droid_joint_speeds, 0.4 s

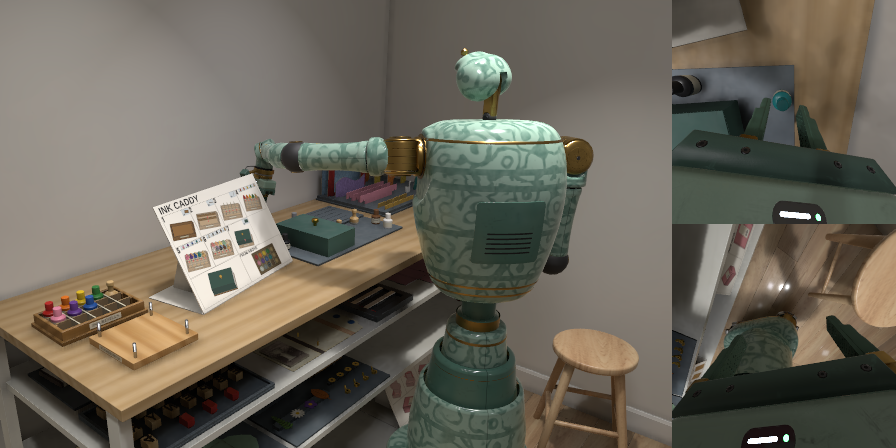R joints 1 -1 -4 101 38 -118 43, 351 -215 691, 0 0 -100, 0 -100 0, 110. L joints 83 67 -85 55 110 -102 -39, 463 641 933, -10 18 -98, 87 50 1, 36. Torso joints 335. Base. Camera -1535 599 1573, 94 -11 -32, -11 -99 2

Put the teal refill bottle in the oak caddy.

[0.00, 0.00, 0.00, 0.00, 0.00, 0.00, 0.00, 0.00, -0.01, -0.02, 0.00, -0.02, -0.01, 0.02, -0.01, 0.67, 0.000, 0.000, 0.000, 0.000]
